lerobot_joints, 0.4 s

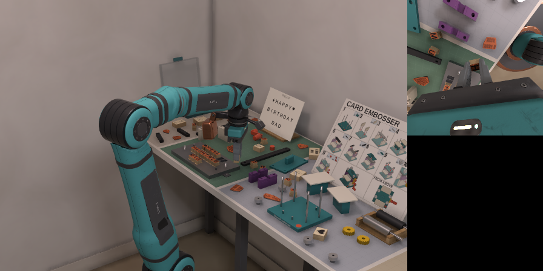R joints 3 -20 124 -1 77 -111, 440 -24 905, 0 -1 -100, -95 -31 1, 19. Camera -1311 -1061 1904, 75 51 -41, 56 -83 0
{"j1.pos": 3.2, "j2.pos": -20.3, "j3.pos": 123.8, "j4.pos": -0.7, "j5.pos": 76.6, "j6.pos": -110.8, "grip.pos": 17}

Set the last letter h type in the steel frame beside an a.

{"j1.pos": -10.0, "j2.pos": -11.7, "j3.pos": 118.0, "j4.pos": -0.1, "j5.pos": 73.8, "j6.pos": -65.9, "grip.pos": 0}
